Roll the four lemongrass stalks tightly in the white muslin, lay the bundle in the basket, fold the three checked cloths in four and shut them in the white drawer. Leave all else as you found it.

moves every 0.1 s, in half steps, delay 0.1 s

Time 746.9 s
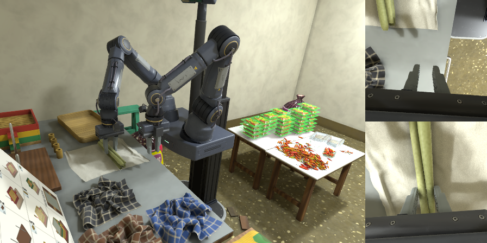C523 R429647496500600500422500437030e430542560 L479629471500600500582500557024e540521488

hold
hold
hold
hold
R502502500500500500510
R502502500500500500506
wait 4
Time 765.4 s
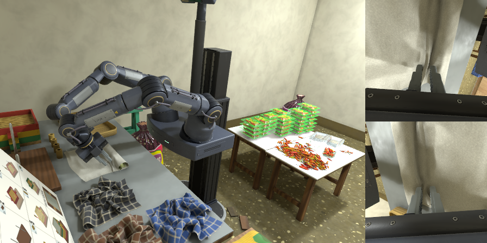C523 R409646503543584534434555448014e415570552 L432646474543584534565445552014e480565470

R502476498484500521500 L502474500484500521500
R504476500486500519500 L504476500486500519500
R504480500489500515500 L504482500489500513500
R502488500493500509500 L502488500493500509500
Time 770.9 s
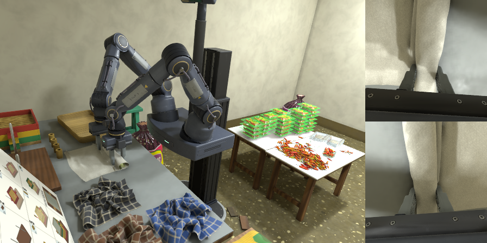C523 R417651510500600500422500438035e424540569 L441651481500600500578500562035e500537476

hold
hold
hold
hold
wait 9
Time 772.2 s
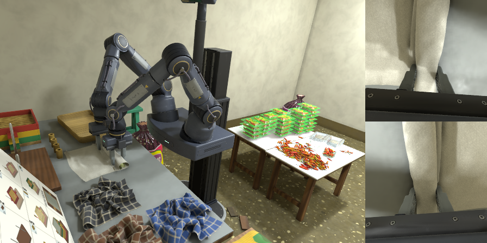C523 R417651510500600500422500438035e424540570 L441651481499600500578501562035e500537476

hold
hold
hold
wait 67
R504502502504500496500 L506500501505500494500
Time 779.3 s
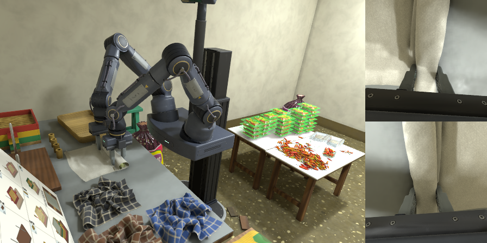C523 R417651510500600500422500438035e424540570 L441651481499600500578501562035e500537476

R508500505509500491500 L510498505509500489500
R513498507513500485500 L511496507514500483500
R515494509516500479500 L515494509516500479500
R515494509518500478500 L517494510518500478500
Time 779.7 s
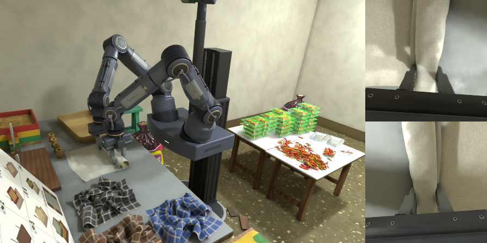C523 R418650511506600505422508438035e422542569 L442650482506600505578492562035e499539474

R515494509518500478500 L517494510518500478500
R517494510518500480500 L517496510518500478500
R517496510518500480500 L517496510518500478500
R515496509518500480500 L517496510516502477500
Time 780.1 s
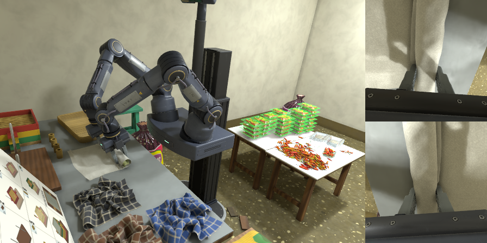C523 R421649513523596518425529440035e419547567 L445649484522596518575471560035e496544471

R515494509518502478500 L515494509516500479500
R515494509518502478500 L515494509518500478500
R515496509516500477500 L517496510518500478500
R517496510518500478500 L517496510518500478500
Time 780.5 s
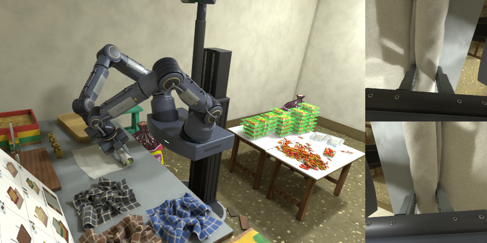C523 R424648515537588530431548445035e416554563 L447647486537588530569453555035e492550469

R517496512518500480500 L517496512518500478500
R517496510518500480500 L517496510518500478500
R515496509518500478500 L517496510518500478500
R515496509518500478500 L517496510518500478500
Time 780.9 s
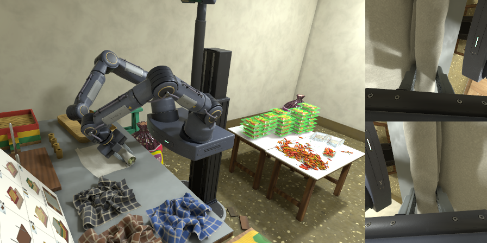C523 R427647517550577540440564452035e414561560 L450646488550576540560435548035e488556467

R515496511518500480500 L517498512518500480500
R517498512518500480500 L517498510518502480500
R515498509516502481500 L515498509516502479500
R511498507511500485500 L511498507511500485500
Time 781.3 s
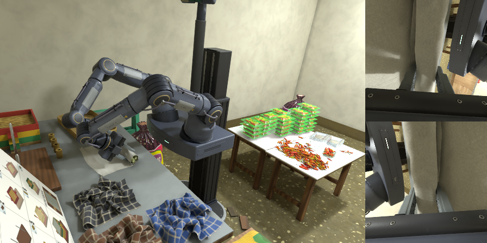C523 R429646519561562549452579461035e412569556 L453645490561562549548421538035e484564466

R508498505509500491500 L510498505509500491500
hold
hold
R504502500500500500500
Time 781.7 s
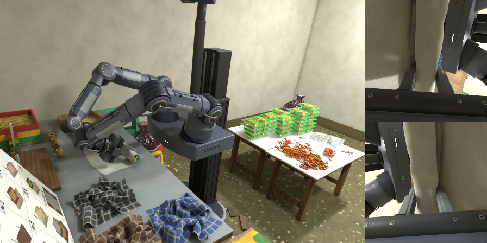C523 R430645520566553553458585467035e412573555 L454645491566553553542415533035e482568466

hold
R504502500500500502517 L504502500500500500504
R504500500495500508500
R504500502491500513500
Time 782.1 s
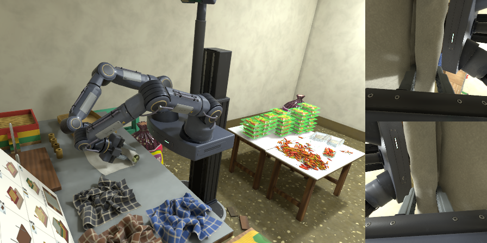C523 R431645520566553553458585467035e412573554 L454645491566553553541415533035e482568466

R504500502484502521500
R502508500479502528500
R500508498477500530500
R500508498475500532500 L504500500
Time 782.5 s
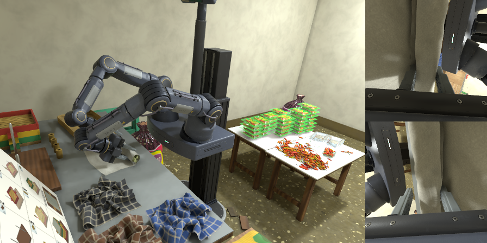C523 R431645520559566547448575459052e413564559 L454645491566553553541415533035e482568466

R500506498475500530500
R498506498475500530500
R498506496477500530500
R498504496477500530500
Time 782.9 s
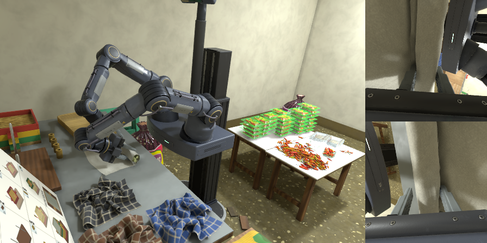C523 R430646520543584534434554447052e416552565 L454645491566553553541415533035e482568466

R498502496477500530500
R498504498477500528500
R498504498477500528500
R498502498479500530500
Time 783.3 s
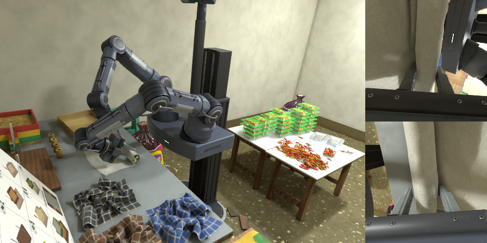C523 R429647519523596518425530440052e421542571 L454645491566553553541415533035e482568466

R498502496479500530500
R498502496477500530500
R498502498477500530500
R500500498477500528500
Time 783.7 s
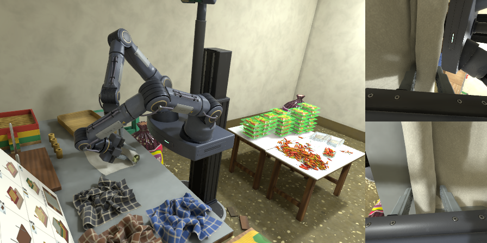C523 R428647518502600502422503438052e429534574 L454645491566553553541415533035e482568466

R500500498477500530500
R498500498477500530500
R500500496477500530500e558480477
R500500496477500528500
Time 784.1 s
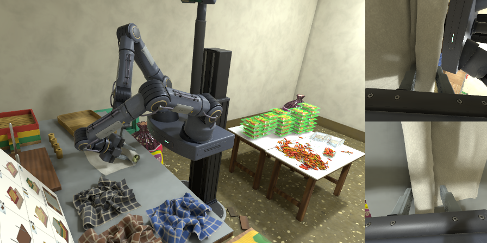C523 R427647518482597486424477439052e440527574 L454645491566553553541415533035e482568466

R500500498482500524500
R500500500484502521500e574498459
R502500500486502519500
R502502500489500515500
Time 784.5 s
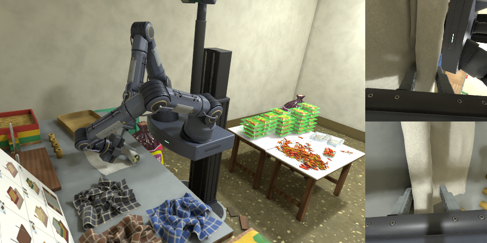C523 R427646517465590473430456444052e458523568 L454645491566553553541415533035e482568466

R502500498491500509500
hold
R504498496498500502500
hold
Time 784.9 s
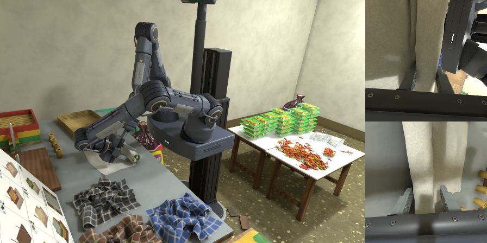C523 R427647518459585467433448447052e461524566 L454645491566553553541415533035e482568466

hold
hold
R502502500500500500494
hold
hold
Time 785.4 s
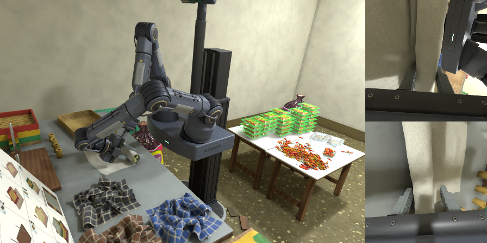C523 R427646517459585467434447447052e461524566 L454645491566553553541415533035e482568466

R504500498500500502494
hold
R504500498500500500494
hold
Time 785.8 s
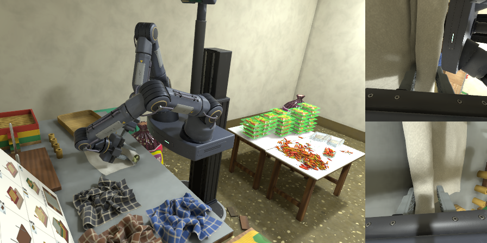C523 R427647517458585467434447447035e461524566 L454645491566553553541415533035e482568466

R502500498500500500494
hold
R502500500500500500494
hold
hold
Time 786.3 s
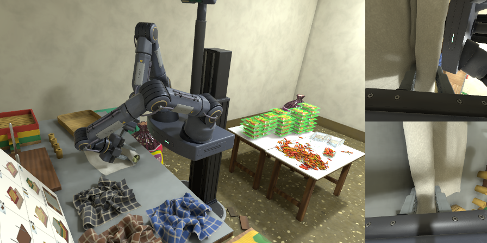C523 R427647517459585467434447447031e461524566 L454645491566553553541415534035e482568466

R502500498
hold
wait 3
R502498498
hold
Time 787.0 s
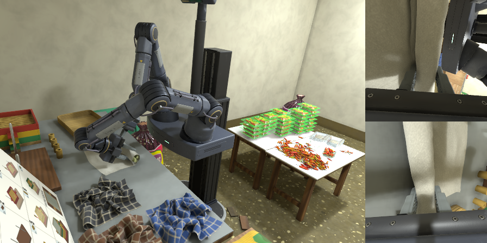C523 R427647517459585467434447447031e461524566 L454645491566553553541415534035e482568466

hold
R502500500502502498500 L504500500495502506517
R502500500505502494500 L506500501491502513500
R504500498509500489500e494502497 L506498501484500521500
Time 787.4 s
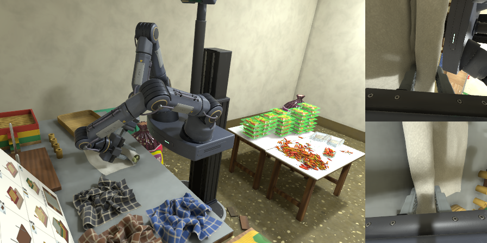C523 R427646518460586469433449446030e462524566 L454645491565556551544417535035e482567466

R502500498511500485500 L504500500481500526500
R502502498512500483500 L500502498479500528500
R504504500511500485504 L496508496477500530500
R506504501511500485500 L496508496477500528500
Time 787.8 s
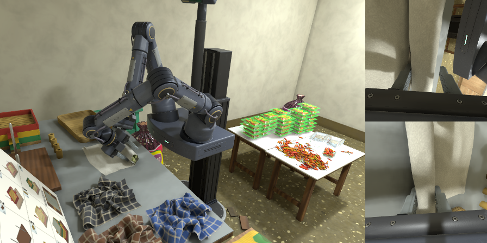C523 R427646517468592475428460443030e457523568 L454645491553573543557432546052e488557467

R506504501511500485500 L496508496477500528500
R504506500512500483500 L496510496479500528500
R504508500512500483500 L496510496479500528500
R506508501512500483500 L498510496479500528500
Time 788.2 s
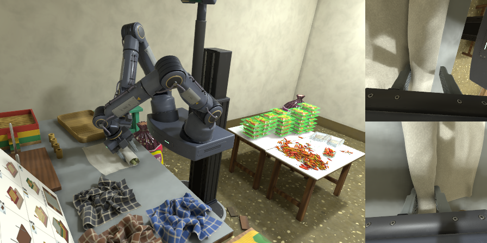C523 R427647517479596484424474440029e444526573 L453647490536588529569453555052e495547470

R506510501511500485500 L498510496477500528500
R504512500513500485500 L498510496477500530500
R502512500513500485500 L498510496477500528500
R502516500511500485508 L499512494478500526500
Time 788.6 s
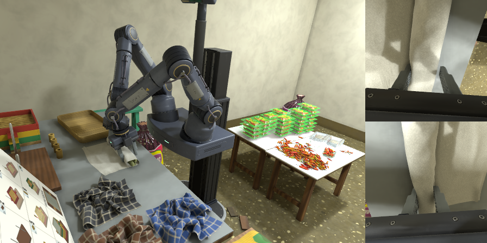C523 R427648517490599492422488438027e435530574 L452649489517598514576478561052e501539473

R502514502511500487500 L498510496480500524500
R504514502509500491500 L500508498486500521500
R504516502507500493500 L500504500491500513500
L500502500495500508500
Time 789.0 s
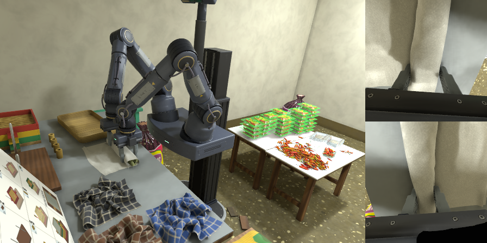C523 R427649517499600498422498438028e430533573 L451650488502600502578498562052e504534478

R504514502504500498506
L504502498
hold
hold
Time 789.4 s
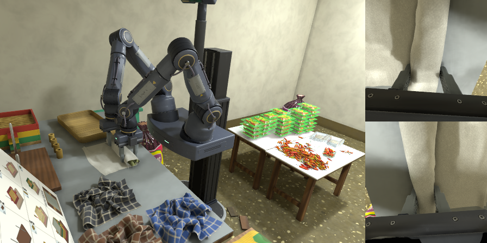C523 R427649517500600499422499438029e429534573 L451651489500600500578500563052e504533479

hold
hold
hold
L500502498
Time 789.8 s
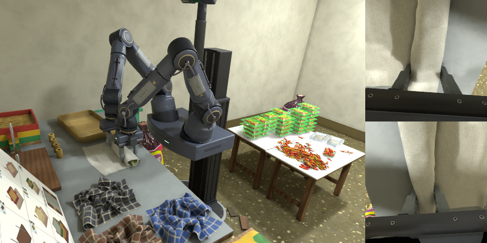C523 R427649517500600499422499438029e429534573 L451651489500600500578500563052e504533479

hold
L502502498
hold
hold
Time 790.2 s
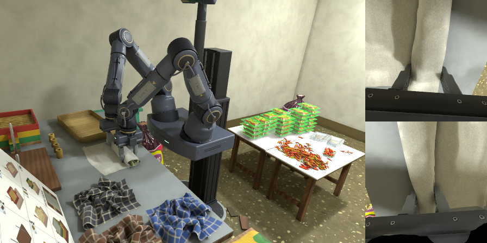C523 R427649517500600499422499438029e429534573 L451651488500600500578500563052e504533479

hold
hold
hold
hold
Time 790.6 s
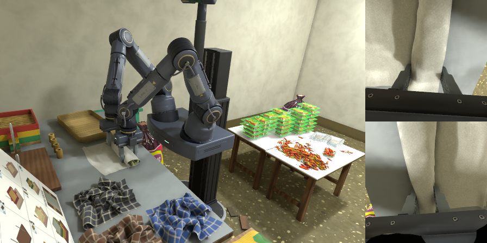C523 R427649517500600499422499438029e429534573 L451651488500600500578500563052e504533479

hold
hold
hold
hold
hold
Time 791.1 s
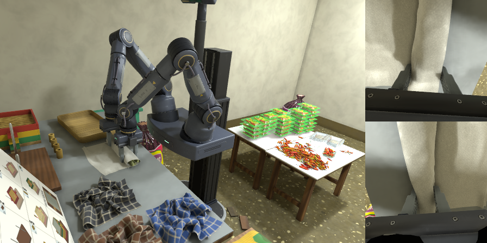C523 R427649517500600499422499438029e429534573 L451651488500600500578500563052e504533479

R506508505502500500510 L502502500500500500495
R506502505
hold
L504500498
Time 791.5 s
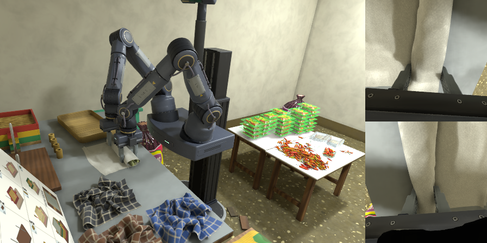C523 R427649517500600500422499438028e429534573 L450651488500600500578500563052e504533479

L504500498500500500505
R502500500500500500500 L504502500500500500505
L502502500500500500505
R502502500 L502502500500500500505
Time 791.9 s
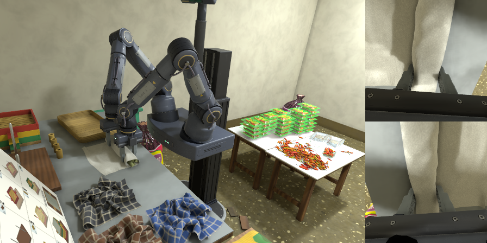C523 R427649517500600500422500438039e429534573 L451651488500600500578500563042e504533479

R504506500 L504502500500500500505
R504508500 L504502500500500500505
R502508500
R502508500 L502502500500500500506
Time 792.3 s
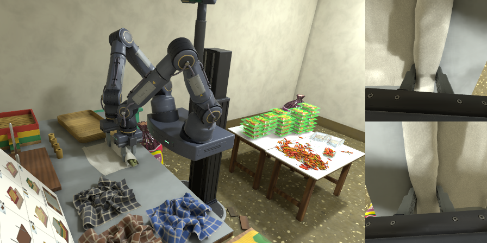C523 R427650517500600500422500438039e429534573 L451650488500600500578500563033e504533479

hold
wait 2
R502502498
hold
L504504500
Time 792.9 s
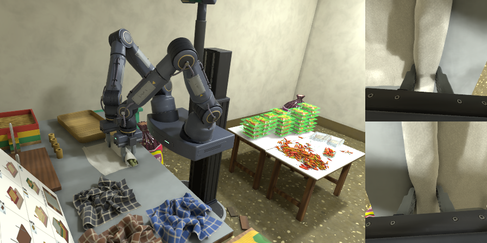C523 R427650517500600500422500438039e429535572 L451650488500600500578500563033e504533479

R504502500
hold
hold
hold
R502502500500500500495
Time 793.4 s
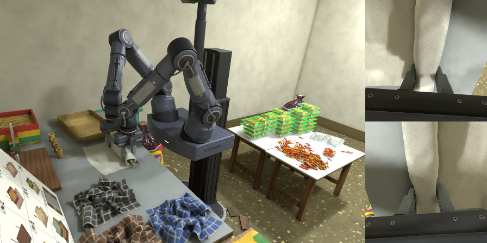C523 R427651517500600500422500438039e429535572 L451651488500600500578500563033e504533479

hold
hold
hold
hold
R504500500500500500495
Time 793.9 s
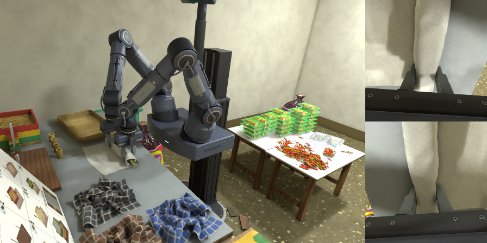C523 R427651517500600500422500438034e429535572 L451651488500600500578500563033e504533479

hold
L504502500500500500508
hold
hold
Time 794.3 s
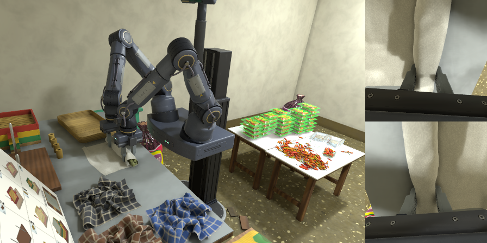C523 R427651517500600500422500438033e429535572 L451651488500600500578500562032e504533479

R502502498500500500508
hold
hold
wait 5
R504502500
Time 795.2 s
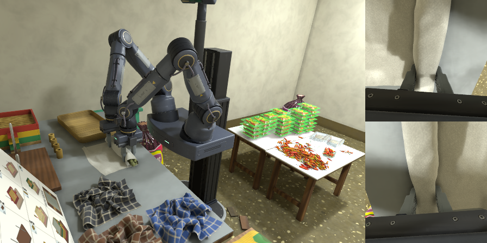C523 R427651517500600500422500438033e429535572 L451651488500600500578500563032e504533479

hold
hold
hold
R504502500504500496500 L504502500505500494500
